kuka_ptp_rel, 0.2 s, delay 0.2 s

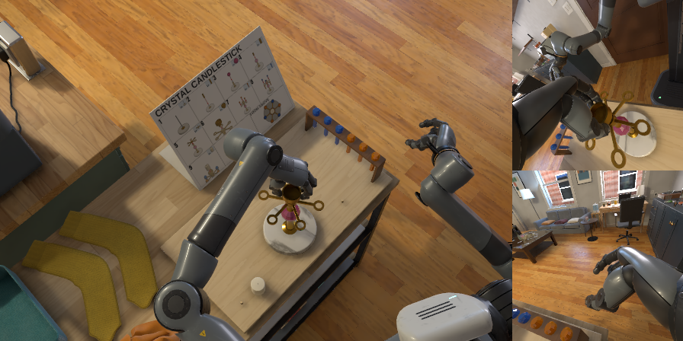R joints -8 43 3 129 4 -79 109, 537 -424 1015, 67 18 -72, 26 -97 0, 29, tips 17 15 124, 26 78 125, 6 43 74, -13 41 66. L joints 84 40 -62 85 121 -80 -59, 538 -36 1065, 1 0 -100, 50 87 0, 40, tips 18 -17 123, 26 -74 125, 6 -74 125, -13 -42 57. Torso joints 658. Camera 68 270 2229, 43 -20 -88, -48 -88 -4

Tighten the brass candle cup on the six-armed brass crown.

R: PTP_REL {A1 -0.02, A2 0.00, A3 -0.02, A4 0.09, A5 -0.05, A6 -0.06, A7 0.02}
R: GRIP(29.1)
L: PTP_REL {A1 -0.48, A2 1.15, A3 0.14, A4 1.70, A5 -0.29, A6 1.68, A7 2.49}
L: GRIP(41.6)
L: SET_thumb({thumb_x 0.4, thumb_y 7.2, thumb_z 0.8})
L: SET_index({index_x 0.0, index_y -5.2, index_z 0.6})
L: SET_middle({middle_x 0.0, middle_y -4.6, middle_z 1.0})
L: SET_ring({ring_x 0.0, ring_y 1.5, ring_z 1.0})
